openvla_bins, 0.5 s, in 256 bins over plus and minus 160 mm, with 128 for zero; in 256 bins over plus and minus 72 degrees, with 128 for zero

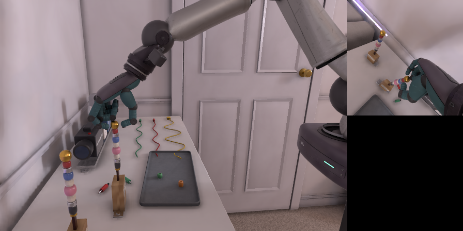R -138 33 558, 1 95 30, -95 10 -30, 14, tips 17 26 106, 17 67 107, 7 44 74, -10 41 66, -22 39 60. Base. Camera 401, 0 -96 -28

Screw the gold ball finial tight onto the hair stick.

126 127 127 128 30 99 39 128 128 128 128 128 128 128 128 128 128 128 128 128 128 128 128 128 128
